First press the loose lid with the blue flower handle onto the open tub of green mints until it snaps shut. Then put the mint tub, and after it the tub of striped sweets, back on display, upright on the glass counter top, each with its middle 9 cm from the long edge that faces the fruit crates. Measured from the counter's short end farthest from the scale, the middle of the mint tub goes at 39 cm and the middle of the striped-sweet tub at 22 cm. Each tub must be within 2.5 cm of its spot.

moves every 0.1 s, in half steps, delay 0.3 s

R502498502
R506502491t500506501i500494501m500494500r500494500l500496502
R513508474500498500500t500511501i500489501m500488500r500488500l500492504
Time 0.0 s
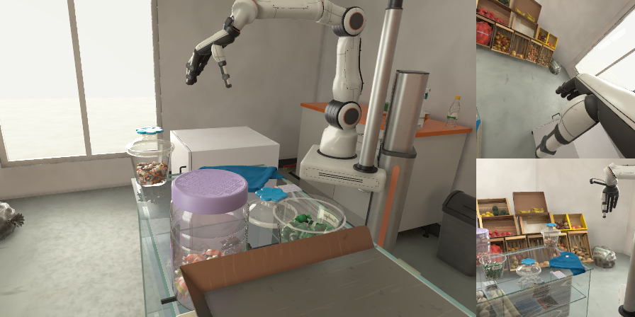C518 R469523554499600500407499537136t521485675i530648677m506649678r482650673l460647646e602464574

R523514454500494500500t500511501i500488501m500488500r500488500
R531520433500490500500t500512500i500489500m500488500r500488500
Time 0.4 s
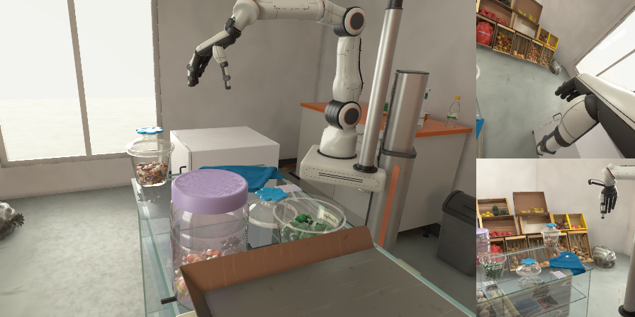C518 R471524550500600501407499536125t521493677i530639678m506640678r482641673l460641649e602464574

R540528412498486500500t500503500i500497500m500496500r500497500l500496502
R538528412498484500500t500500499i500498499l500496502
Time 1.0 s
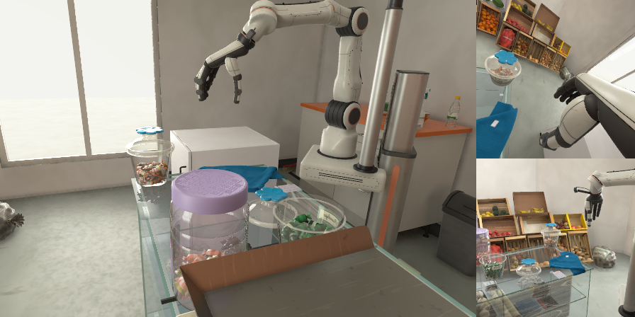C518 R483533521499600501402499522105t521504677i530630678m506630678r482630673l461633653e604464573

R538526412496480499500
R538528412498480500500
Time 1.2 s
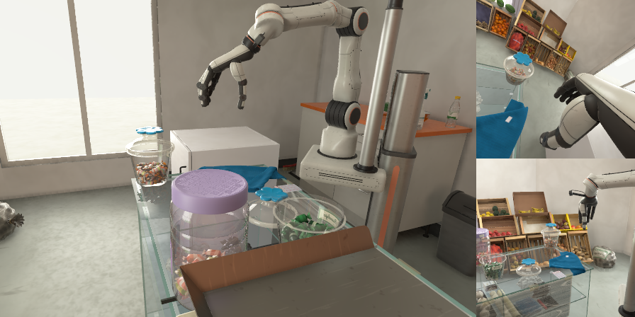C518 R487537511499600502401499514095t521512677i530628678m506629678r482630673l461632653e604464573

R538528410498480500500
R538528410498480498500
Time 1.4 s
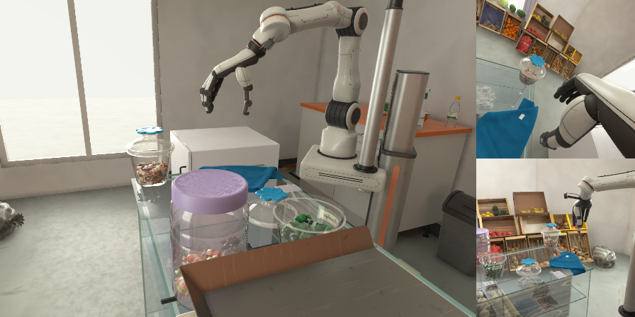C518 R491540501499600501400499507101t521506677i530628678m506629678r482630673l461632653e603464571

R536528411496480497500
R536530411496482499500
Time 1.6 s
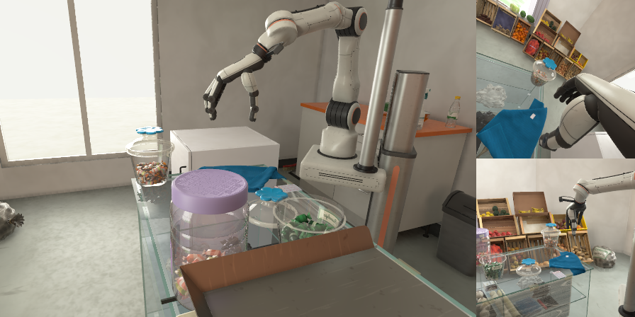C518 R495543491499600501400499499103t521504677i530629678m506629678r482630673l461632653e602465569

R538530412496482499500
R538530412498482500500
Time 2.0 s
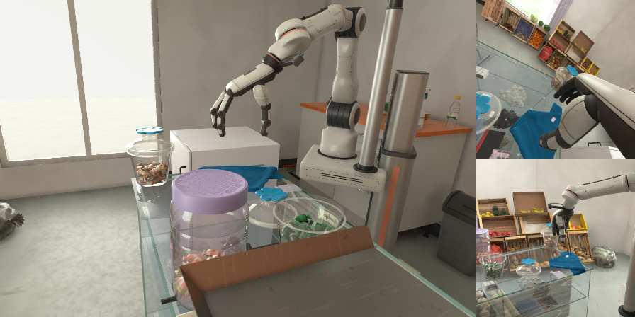C518 R503550471500600501401500485104t521504677i530629678m506629678r482630673l461632653e598466562

R535534413496488499500
R535536415498490500500
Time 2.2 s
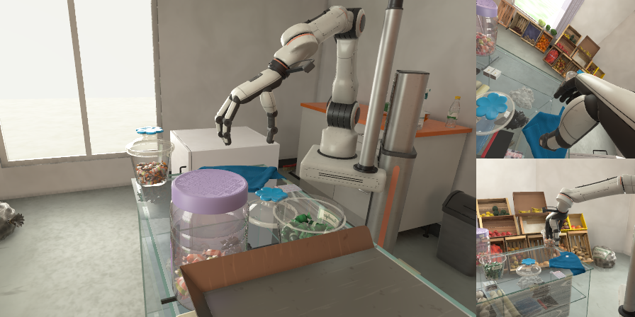C518 R507553461500600502402500478104t521504677i530629678m506629678r482630673l461632653e596467557

R534538419498492500500
R531538423
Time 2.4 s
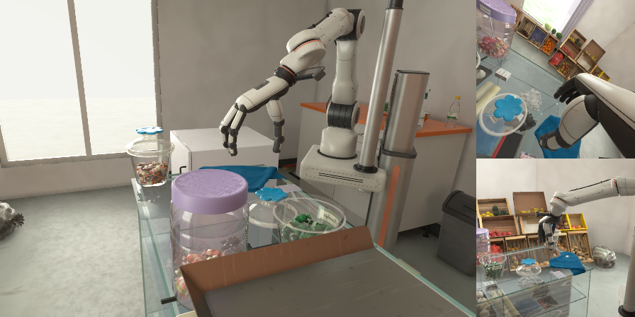C518 R511557451500600501404500473104t521504677i530629678m506629678r482630673l461632653e595469552

R524532439
R516524458
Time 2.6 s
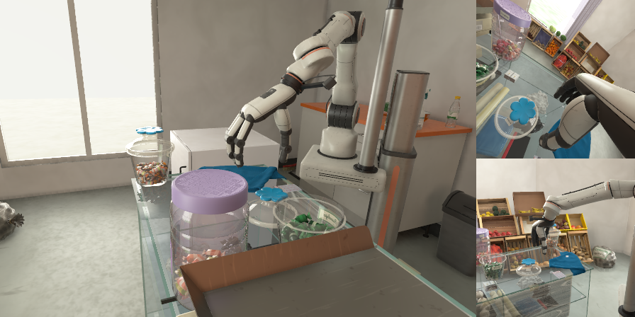C518 R515561441500600501405500470104t521504677i530629678m506629678r482630673l461632653e593471546

R508512479
R503504493
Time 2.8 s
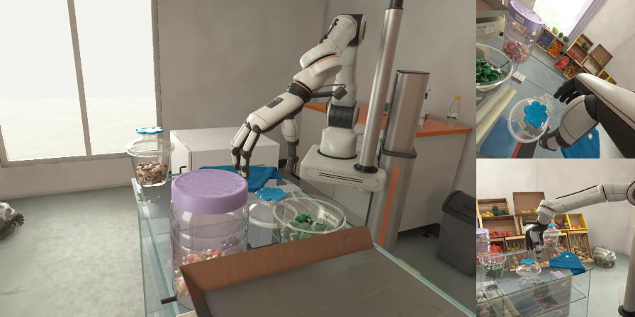C518 R518565435500600501405500468104t521504677i530629678m506629678r482630673l461632653e592474540

R500502500
R500500502
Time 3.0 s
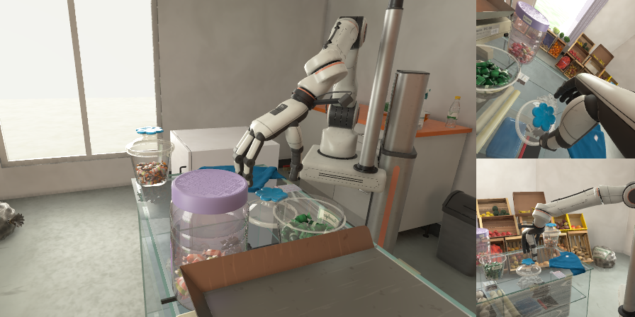C518 R520568430500600501405500469104t521504677i530629678m506629678r482630673l461632653e591476536

hold
hold
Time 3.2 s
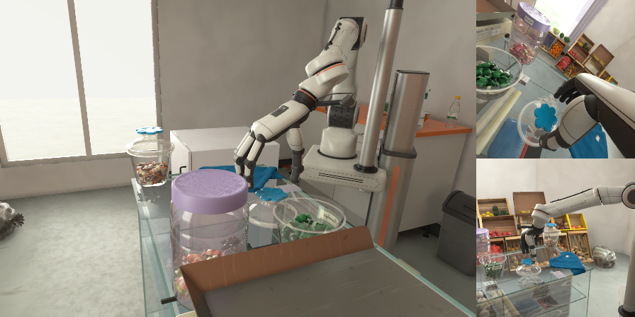C518 R521568428500600500405500469104t521504677i530629678m506629678r482630673l461632653e591477535

hold
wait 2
R499496504
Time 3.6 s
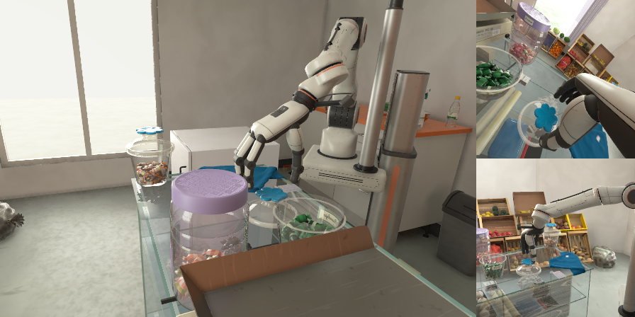C518 R521569428500600500405500469104t521504677i530629678m506629678r482630673l461632653e591477535

hold
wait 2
R502514502t500502500i500496500m500497500r500497500l500497501
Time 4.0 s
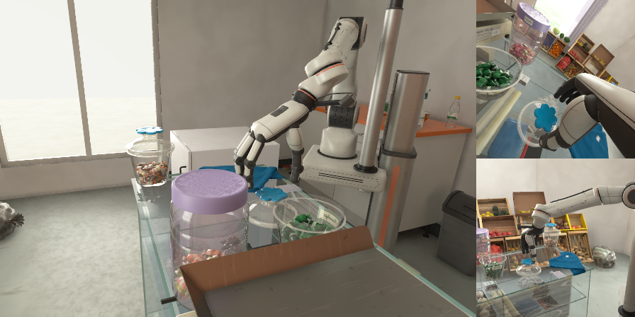C518 R520568428500600500405500469104t521504677i530629678m506629678r482630673l461632653e591477535

R502530502t500504500i500495500m500495500r500495500l500496502
R500538502500502500500i500494500m500495500r500495500
R500536502t500504500i500495500m500495500r500495500l500494501
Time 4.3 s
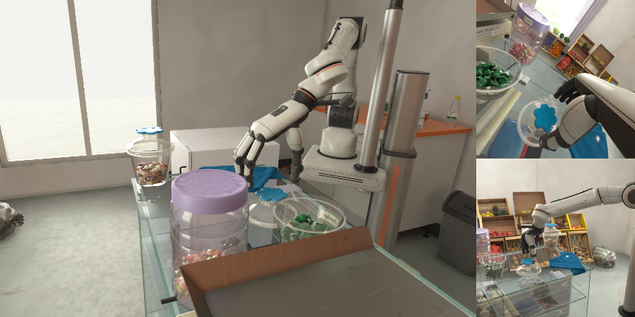C518 R520568428500600500405500469104t521504677i530629678m506629678r482630673l461632653e591476535

R502530500t500503500i500495500m500495500r500495500l500496500
R502524502t500503500i500495500m500495500r500495500
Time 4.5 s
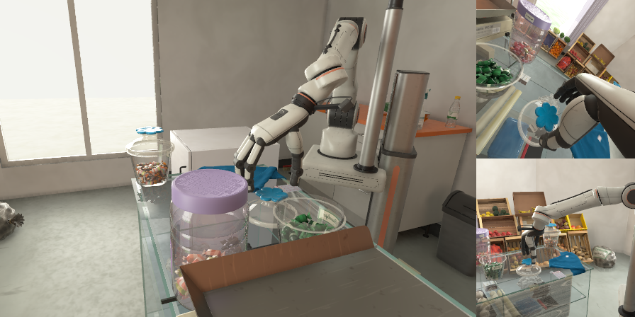C518 R521572429500600500405500468099t521506677i530625678m506626678r482627673l461630654e591477534

Rt500503500i500495500m500495500r500495500
Rt500504500i500495500m500495500r500495500
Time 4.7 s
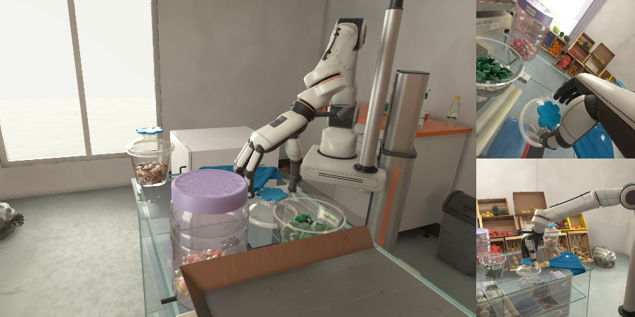C518 R520576428500600500405500469094t521508677i530622678m506624678r482624673l461625656e590478533

R500498502t500504500i500495500m500495500r500495500l499505498
Rt500504500i500495500m500495500r500495500l499505498
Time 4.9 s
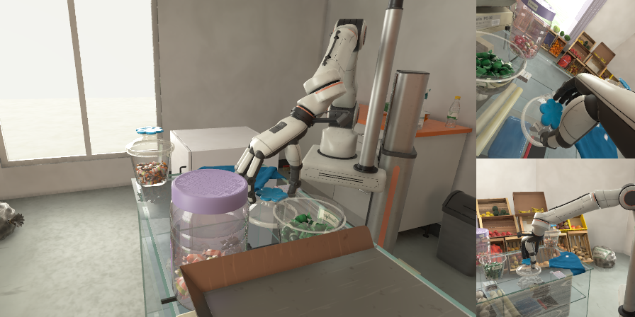C518 R521579428500600500405500469089t521510677i530619678m506620678r482621673l462619657e590478532

Rt500504500i500495500m500495500r500495500l499509497
Rt500504500i500495500m500495500r500495500
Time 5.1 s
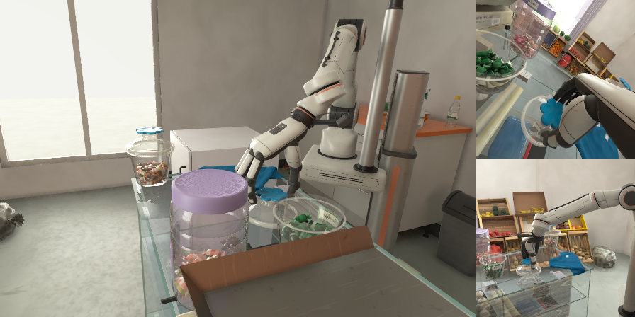C518 R521579428500600500405500469084t521512677i530616678m506617678r482618673l462619657e590478532

Rt500504500i500495500m500495500r500495500
Rt500505500i500495500m500495500r500495500
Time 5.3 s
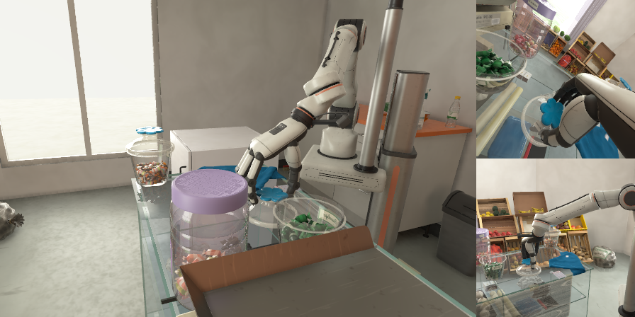C518 R520579428500600500405500469078t521514677i530613678m506614678r482615673l462619657e590479532

Rt500505500i500495500m500495500r500495500
Rt500505500i500495500m500495500r500495500
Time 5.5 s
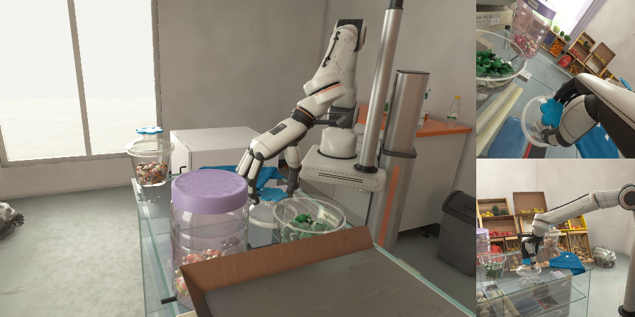C518 R520579428500600500405500469074t521516677i530610678m506612678r482612673l462621657e590479532

Rt500505500i500495500m500495500r500495500
Rt500499500i500495500m500499500r500495500
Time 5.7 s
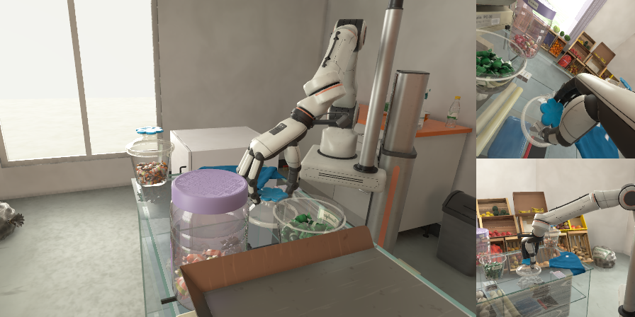C518 R520579428500600500405500469067t521519677i530606678m506608678r483609673l462622656e590479532

Rt500501500i501500500m500499500r500494500
Rt500509499i500497499m500498499
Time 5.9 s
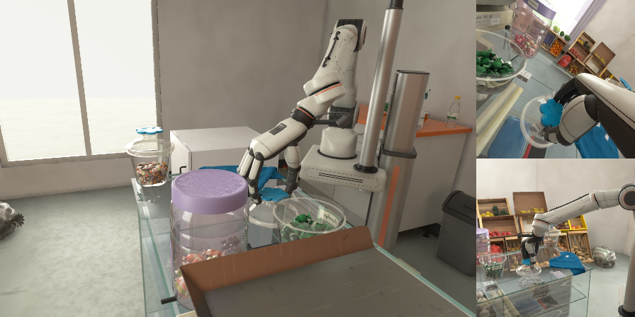C518 R520579428500600500405500469061t522522677i530603678m506605678r483606673l462622656e590479532

R502496502t501518498i500494499m500496499
R502488502t501521496i499491498m500495498l499505499e498490498
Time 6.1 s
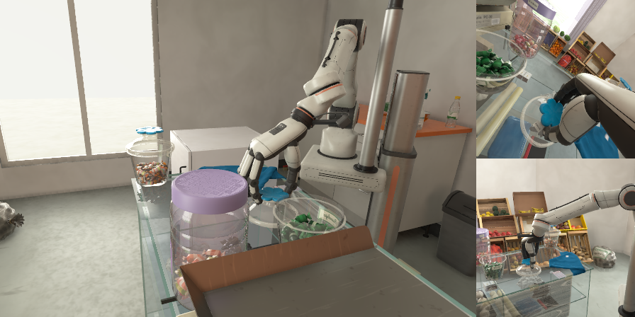C518 R520579428500600500405500469059t521523677i530602678m506603678r483603673l462622656e590479532

R500472502t501518497i499490498m500495499e498474498
R500456502t501518497i499487498m500492499r499497500e498462498
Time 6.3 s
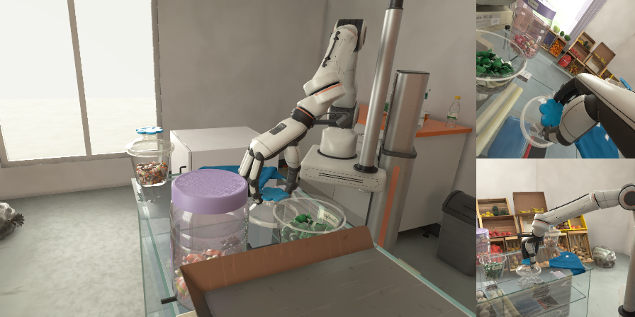C518 R520579428500600500405500469058t521523677i530601678m506603678r483599673l462622656e590479532

R500450502m500492498e500458500
R502452502m500492498l500499500e500460498
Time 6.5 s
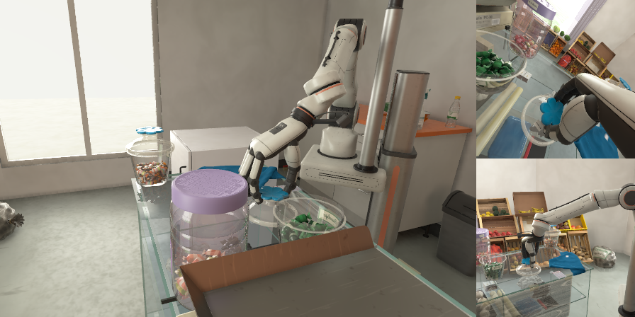C518 R521579428500600500405500469054t521527677i530601678m506602678r483598673l462623656e590478532

R500460502r500499500e498462498
R500478502e497474495
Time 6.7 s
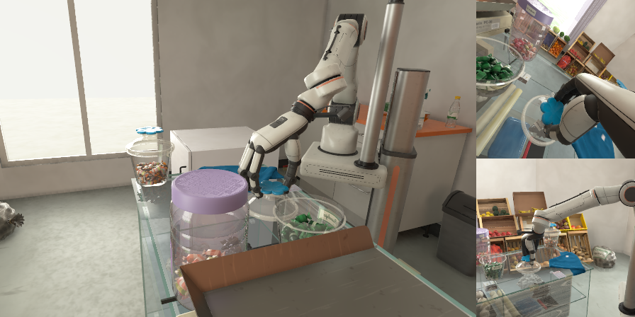C518 R520574428500600500405500469053t521528676i530601678m506602678r482598673l461627655e590473532

Rl500499500
hold
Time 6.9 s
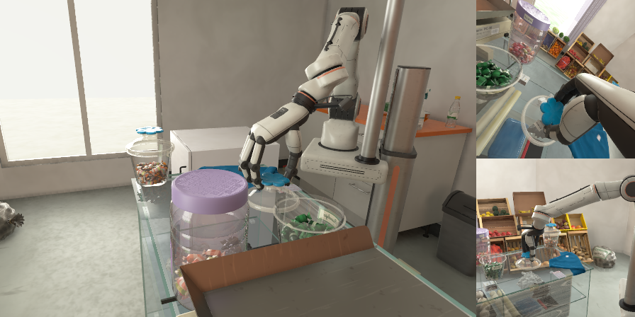C518 R521570428500600500405500469052t521528676i530601678m506602678r482596673l461627655e590468532

hold
hold
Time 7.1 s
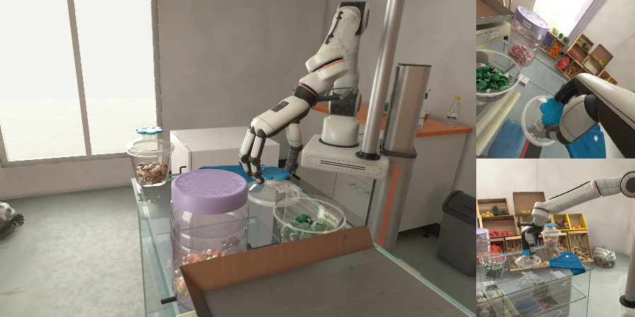C518 R520566428500600500405500469052t521528676i530601678m505601678r482595673l461626655e590465532

hold
R502476502500496500500
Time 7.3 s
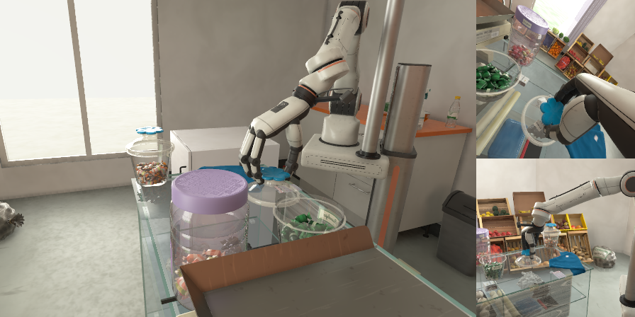C518 R520566428500600500405500469052t521528676i529601678m505601678r482595673l461625655e590465532

R502452500500492500500
R501428494500488500500
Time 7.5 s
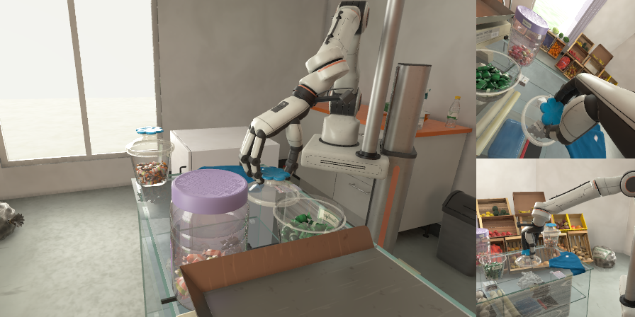C518 R520566428500600500405500469052t521528676i529601678m505601678r482595673l461625655e590465532

R505418485500484500500
R508420467498480500500
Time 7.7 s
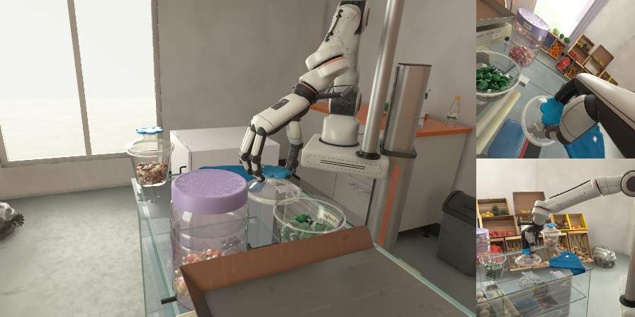C518 R521564428500600500405500468052t521528676i529601678m505601678r482595673l461625655e590465533

R514434450500476500500
R519458432500474498500
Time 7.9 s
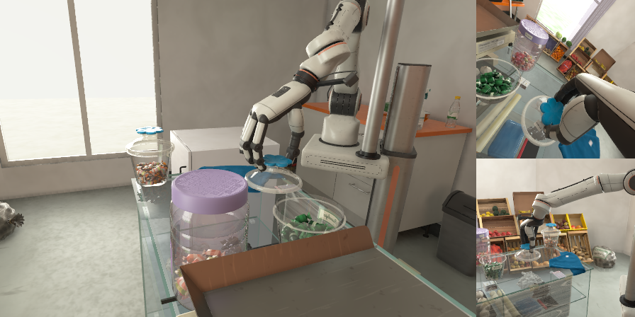C518 R521555427500600500407500463052t521528676i529601678m505601678r482595673l461625655e591463535

R524472417498474498500
R525486405498472500500
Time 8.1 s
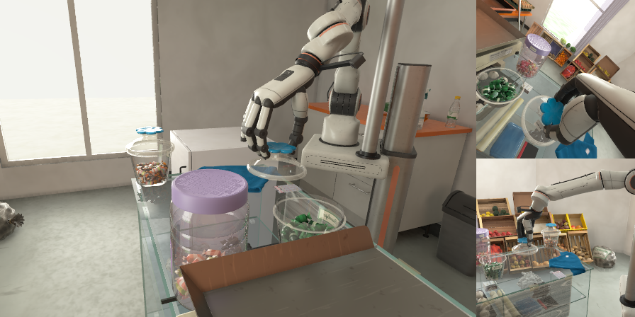C518 R522546423500600500411500455052t521528676i529601678m505601678r482595673l461625655e591463536

R526496399498472500500
R528500399498476500500
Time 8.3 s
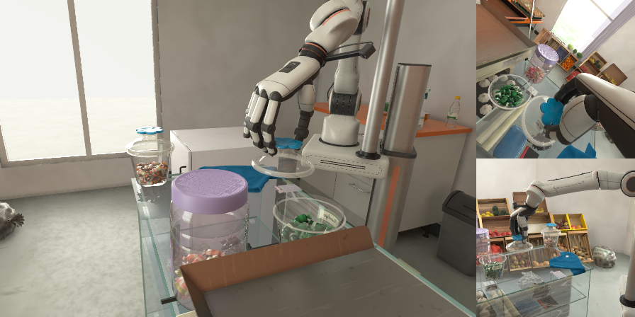C518 R524543417500600501414500448052t521528676i529601678m505601678r482595673l461625655e590465532

R526500407496480499500
R520500430496488499500
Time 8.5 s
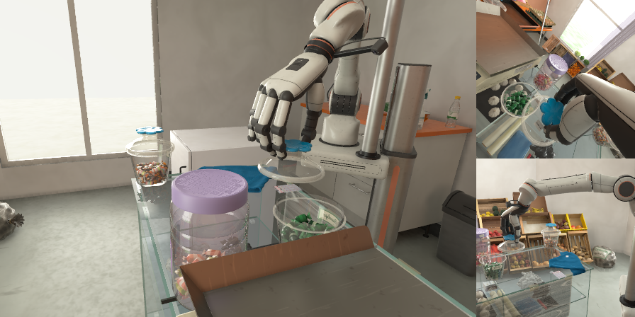C518 R527541403500600501422501437052t521528676i529601678m505601678r482595673l461625655e589470525

R510500457
R504498478496500501500
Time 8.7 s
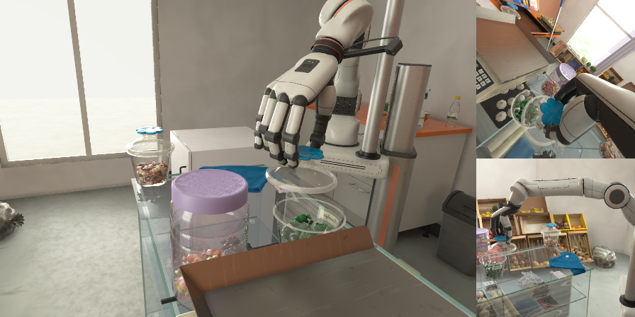C518 R530541392500600502428501431052t521528676i529601678m505601678r482595673l461625655e587477517

R502498492
R500496498
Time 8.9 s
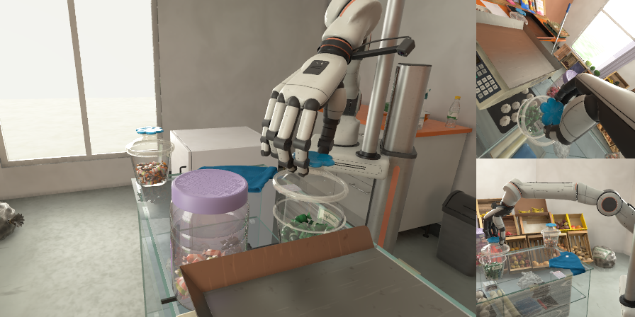C518 R532541385500600502431501428052t521528676i529601678m505601678r482595673l461625655e586485510

hold
hold
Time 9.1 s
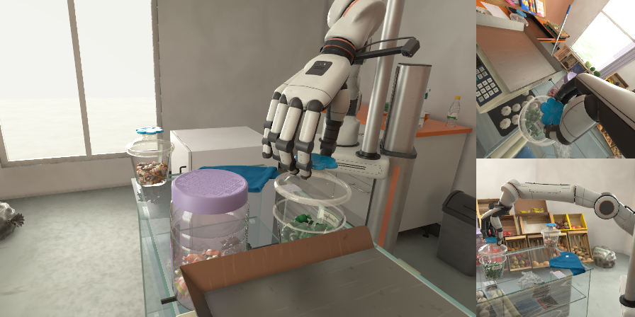C518 R532541383500600501430501428052t521528676i529601678m505601678r482595673l461625655e586488508

hold
R501510504496500501500
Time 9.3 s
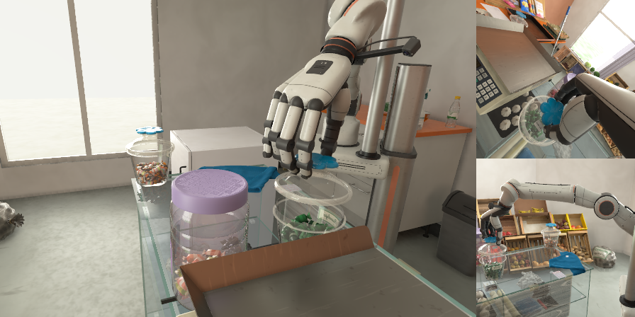C518 R533541383500600500430500428052t521528676i529601678m505601678r482595673l461625655e586489508

R505520507493500505500
R506522511490500508500
R508522512490500508500
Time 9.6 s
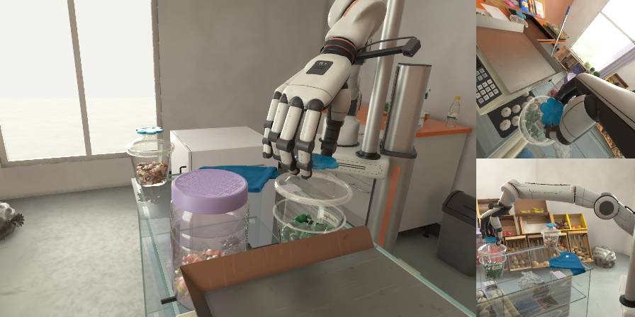C518 R533541383500600500430500428052t521528676i529601678m505601678r482595673l461625655e586489508

R506520509495500505500
R503518505
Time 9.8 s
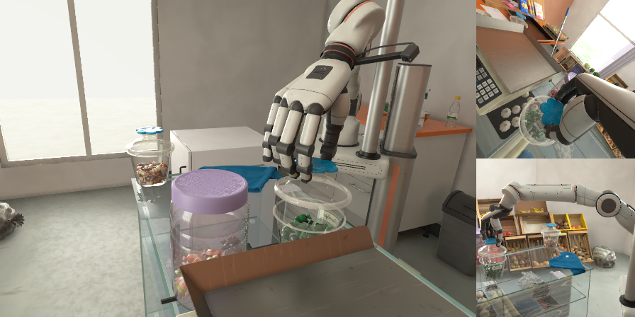C518 R533544383498600498431497428052t521528676i529601678m505601678r482595673l461625655e587485510

R500516502
R498512502
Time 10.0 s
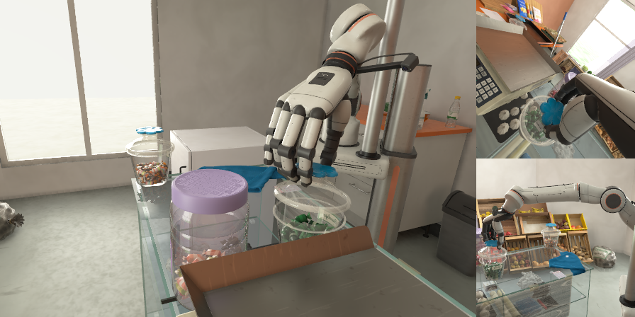C518 R533545383496600495431493428052t521528676i529601678m505601678r482595673l461625655e589481513

R496504499
R494500497
